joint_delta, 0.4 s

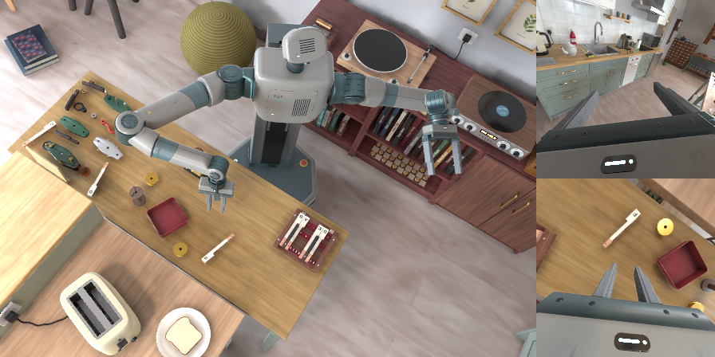R joints 102 58 -104 133 -101 81 84, 501 -280 142, 22 -3 -97, -14 -99 0, 40. L joints -19 70 72 141 70 -83 -123, 450 535 450, 94 12 -32, 23 -91 35, 128. Torso joints 737. Base. Camera 1186 -225 1945, -41 8 -91, 0 100 8

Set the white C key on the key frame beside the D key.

R511688481543444497408500 L498497497502496502500500 T503 B500500500
